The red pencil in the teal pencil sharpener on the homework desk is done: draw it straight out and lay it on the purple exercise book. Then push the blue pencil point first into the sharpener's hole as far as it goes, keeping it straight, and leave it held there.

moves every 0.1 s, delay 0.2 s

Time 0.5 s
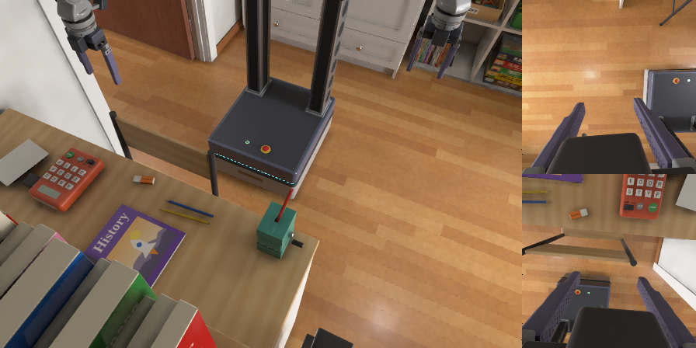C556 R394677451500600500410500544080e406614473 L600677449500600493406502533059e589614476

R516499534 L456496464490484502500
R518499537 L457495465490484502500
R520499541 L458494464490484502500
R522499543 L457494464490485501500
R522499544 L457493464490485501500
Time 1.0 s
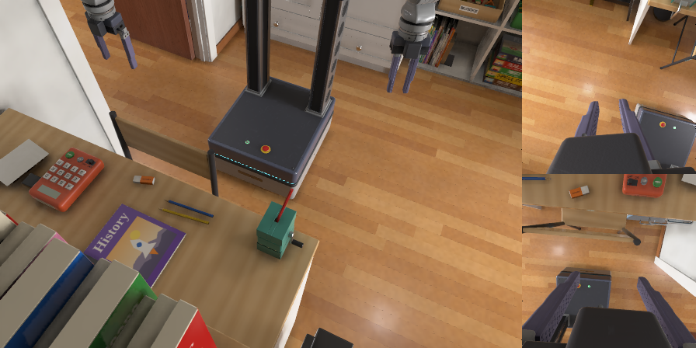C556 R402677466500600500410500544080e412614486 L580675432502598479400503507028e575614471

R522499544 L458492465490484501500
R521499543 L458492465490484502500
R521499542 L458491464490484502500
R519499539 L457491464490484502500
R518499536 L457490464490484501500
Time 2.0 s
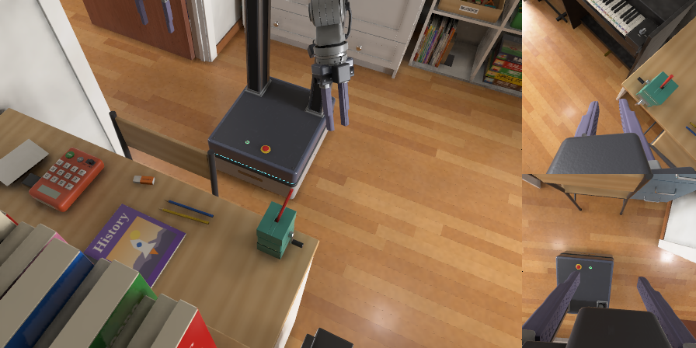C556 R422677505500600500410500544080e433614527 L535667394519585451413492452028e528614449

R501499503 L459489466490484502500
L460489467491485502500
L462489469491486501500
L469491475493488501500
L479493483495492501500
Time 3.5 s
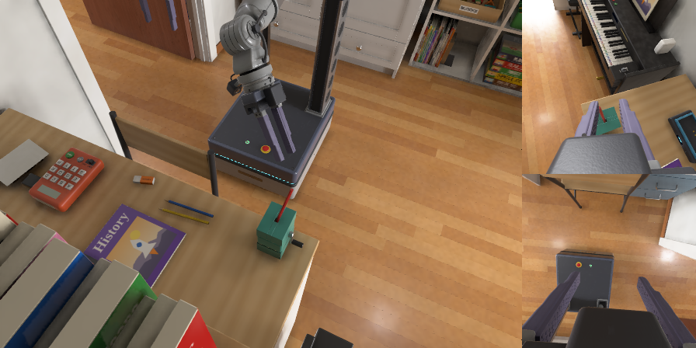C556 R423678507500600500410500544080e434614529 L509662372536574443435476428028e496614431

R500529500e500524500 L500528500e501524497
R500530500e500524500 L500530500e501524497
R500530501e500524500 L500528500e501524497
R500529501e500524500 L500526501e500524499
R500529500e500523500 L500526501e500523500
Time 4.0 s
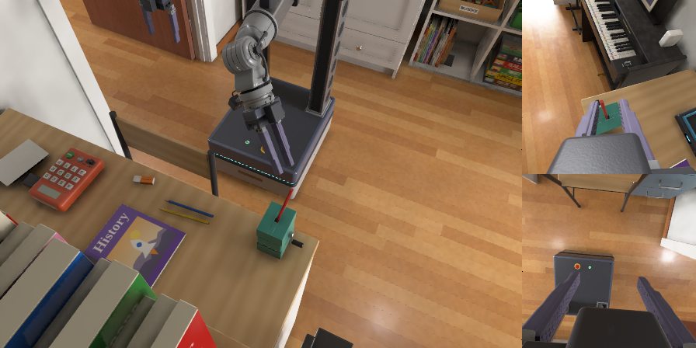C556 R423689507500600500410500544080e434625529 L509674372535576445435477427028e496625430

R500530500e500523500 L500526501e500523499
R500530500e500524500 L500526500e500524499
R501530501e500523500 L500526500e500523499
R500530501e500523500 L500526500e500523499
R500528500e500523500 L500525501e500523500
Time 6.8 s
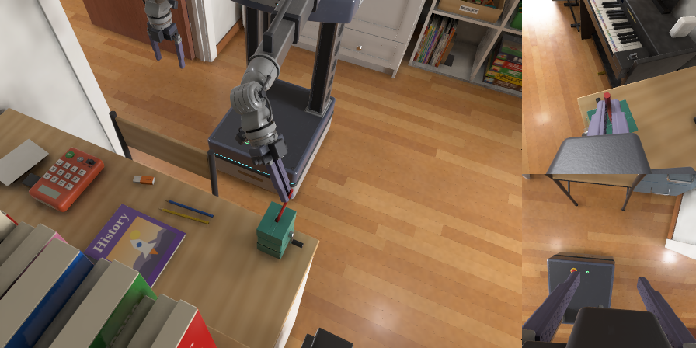C556 R423713507500600500410500544080e434650529 L512697367536574444435476428006e498650426

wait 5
R500497501 L500496501
R500491501e500491500 L500490501e499491500
R500482500e500483500 L500481501e499483501
R501474500e500478500 L500474500e499478501
R501472500e500476500 L500472500e499476501
R500473501e500476500 L500474500e499476500
R500479501e500480500 L500479501e500480499
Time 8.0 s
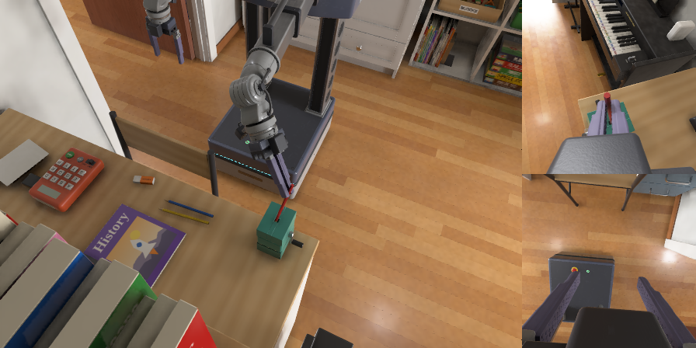C556 R423706507500600500410500544080e434642529 L512689368536574443435476428006e498642426

R500488500e500489500 Le500489500
R500497500
hold
L500499500
hold
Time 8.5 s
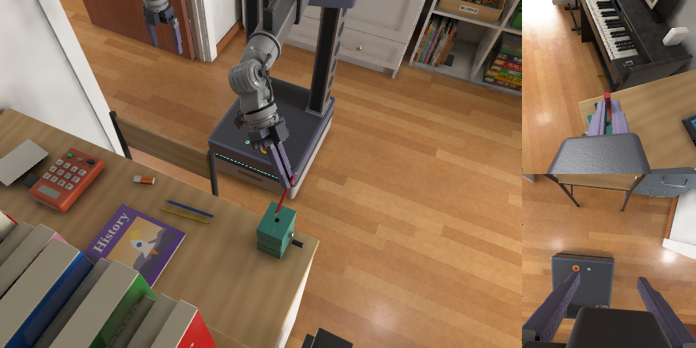C556 R423699507500600500410500544080e434636529 L512683368536575444435477428006e498636426

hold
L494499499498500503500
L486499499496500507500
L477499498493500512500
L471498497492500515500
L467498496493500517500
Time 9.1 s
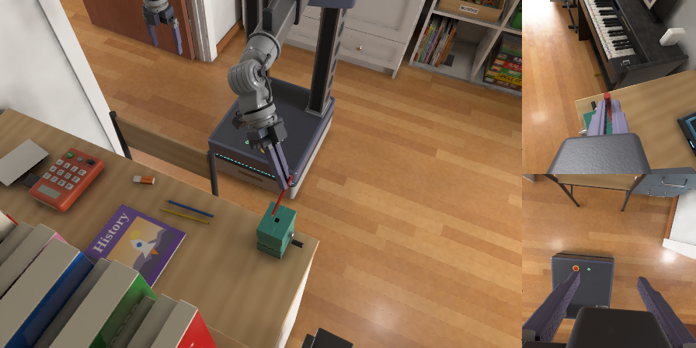C556 R423699507500600500410500544080e434636529 L509683367533574442436472428006e497636427

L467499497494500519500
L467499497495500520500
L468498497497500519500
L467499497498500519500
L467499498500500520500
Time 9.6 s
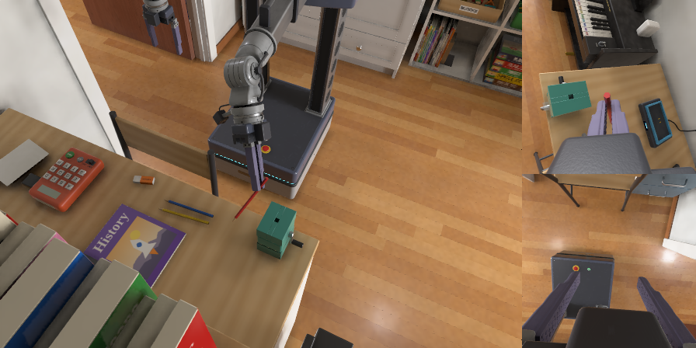C556 R423699507500600500410500544080e434636529 L491683365508574433451445433006e495636430

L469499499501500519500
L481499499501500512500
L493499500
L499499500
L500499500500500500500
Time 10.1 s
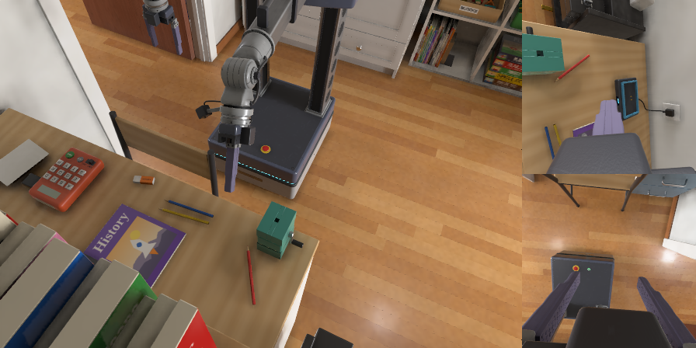C556 R423699507500600500410500544080e434636529 L478683364488574434468434432000e495636429

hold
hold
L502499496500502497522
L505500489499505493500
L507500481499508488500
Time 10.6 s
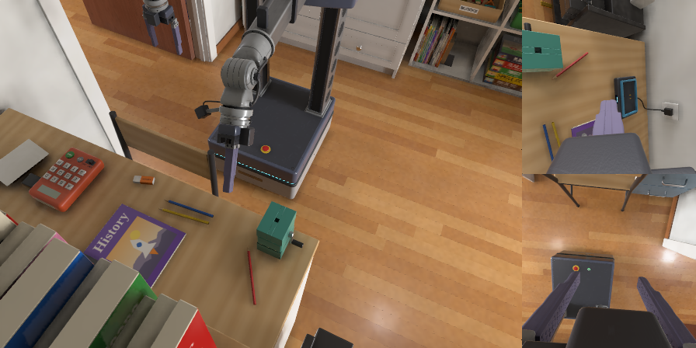C556 R423699507500600500410500544080e434636529 L478683364488574434469434432000e495636429

L509500476499510485500
L510500474499511484500
L510500473500512483500
L509501473500512483500
L509500473500512483500
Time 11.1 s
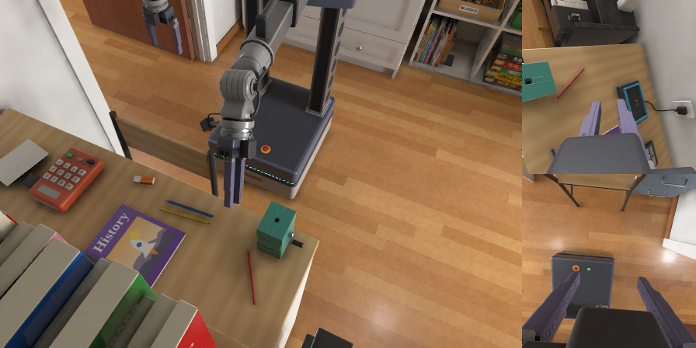C556 R423699507500600500410500544080e434636529 L482683353495575434444443440022e494636417

L510500474501512483500
L511500474501512483500
L510500473502512484500
L510500473502511484500
L509500474502511484500
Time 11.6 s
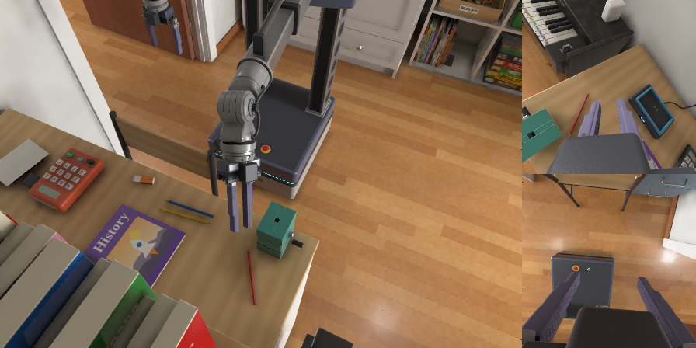C556 R423699507500600500410500544080e434636529 L487684339503576435418465455022e493636402

L509500474503512484500
L509500475503512485500
L509500477503511486500
L507499483502508490500
L504499489502505493500
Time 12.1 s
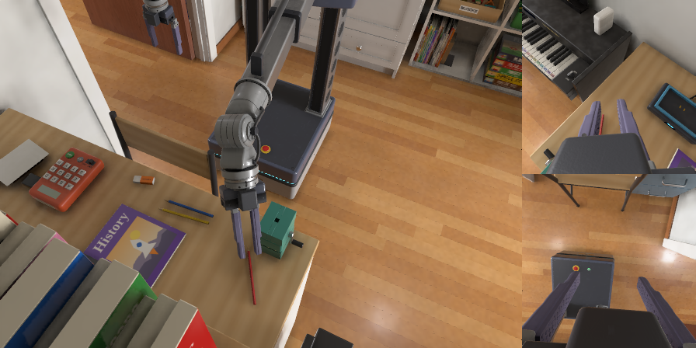C556 R423699507500600500410500544080e434636529 L491685326511577437404491473022e492636387

L502499495
hold
hold
hold
hold
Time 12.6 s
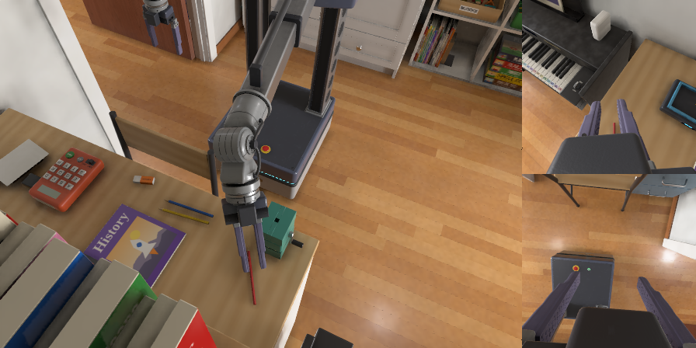C556 R423699507500600500410500544080e434636529 L493685322514578438402500478022e492636384

hold
R500502501 L500501501
R500506501e500507500 L500505501e500507501
R500512500e500513500 L500511501e500513501
R500517500e500518500 L500516500e500518500
R500522500e500521500 L500521500e500521499
R500526501e500523500 L500526500e501523498
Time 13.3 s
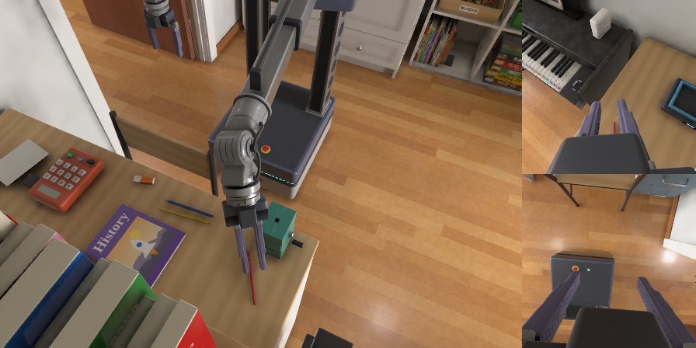C556 R423703507500600500410500544080e434641529 L493690322514578438402500478022e492641384

R500529501e500524500 L500528501e501524497
R500529501e500524500 L500528501e501524498
R500530501e500523500 L500527501e501523499
R500529500e500523500 L500525501e501523500
R500529500e500523500 L500525501e500523500
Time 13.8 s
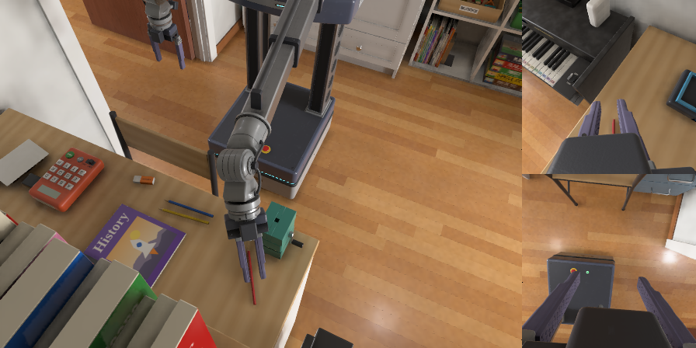C556 R423715507500600500410500544080e434651529 L493702322513579440402500478022e492651383

R500530500e500523500 L500526500e500523499
R500530501e500524500 L500526500e500524499
R500530501e500524500 L500526500e501524499
R500529501e500523500 L500525501e501523500
R501529501e500523500 L500525501e500523500
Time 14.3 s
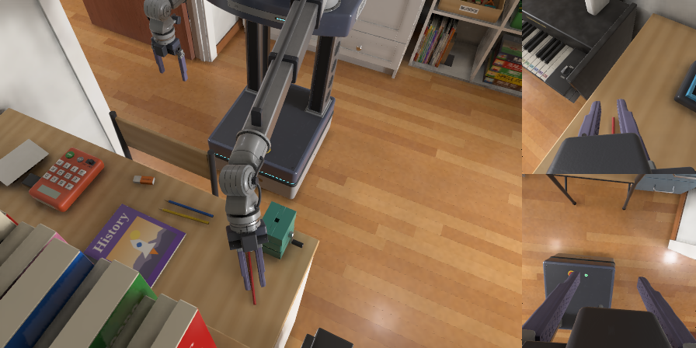C556 R423727507500600500410500544080e434663529 L493714322513579440402500478022e492663383

R501529500e500523500 L500526501e500523500
R500528500e500523500 L500525500e500523500
R500529500e500523500 L500525500e500523500
R500530501e500524500 L500526501e501524500
R500529501e500524500 L500526501e501524500
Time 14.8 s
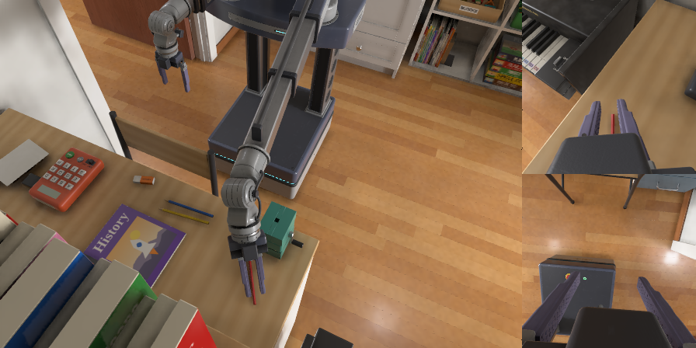C556 R423741507500600500410500544080e434678529 L493728321513579440402500478022e492678383

R500529501e500523500 L500525501e500523500
R500528500e500523500 L500524500e500523500
R500525500e500523500 L500522500e500523502
R500520500e500521500 L500517500e500521503
R500513501e500514500 L500511501e500514503
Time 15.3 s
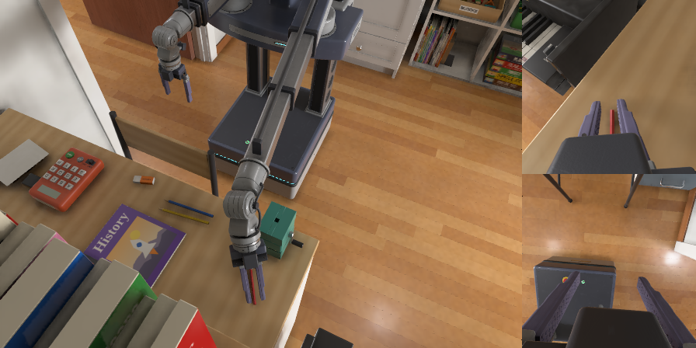C556 R423752507500600500410500544080e434688529 L493739322513578439402500478022e492688383

hold
hold
hold
hold
L499503507503500501500
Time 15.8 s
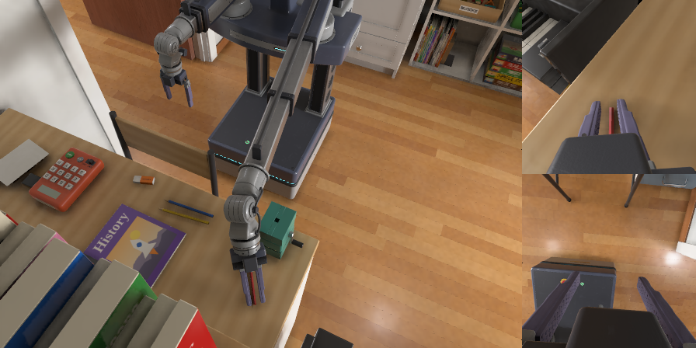C556 R423757507500600500410500544080e434694529 L493743322514578438402500478022e492694384

L497506512505500501500
L497507512506501501500
L497506509505501501500
L499503505503500501500
hold
L500499501
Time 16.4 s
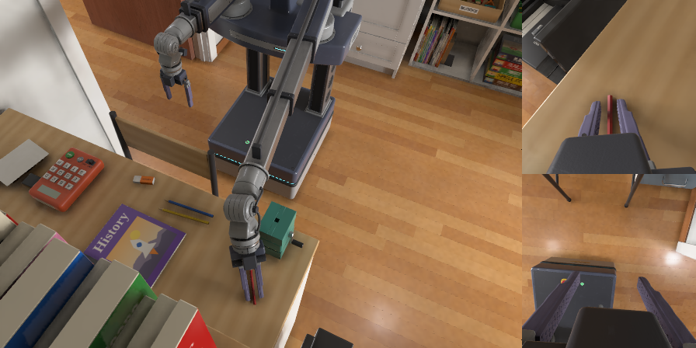C556 R423757507500600500410500544080e434694529 L492746326512582444402500479022e492694384

L500499501500500500478
hold
hold
hold
hold
hold
